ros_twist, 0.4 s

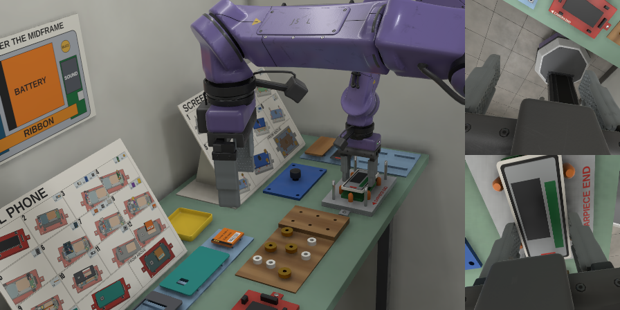R 365 -388 53, 0 0 -100, -95 32 0, 58. L 517 277 394, 0 0 -100, 0 -100 0, 94. Base. Camera 328 1031 803, 22 -88 -43, -97 -21 -7

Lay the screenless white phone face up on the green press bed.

right_twist: {linear: {x: -0.001, y: 0.001, z: -0.007}, angular: {x: 0.00, y: 0.00, z: -0.02}}
right_gripper: {position: 0.052}
left_twist: {linear: {x: 0.000, y: 0.000, z: 0.000}, angular: {x: 0.00, y: 0.00, z: 0.00}}
left_gripper: {position: 0.094}
cmd_vel: {linear: {x: 0.000, y: 0.000}, angular: {z: 0.000}}
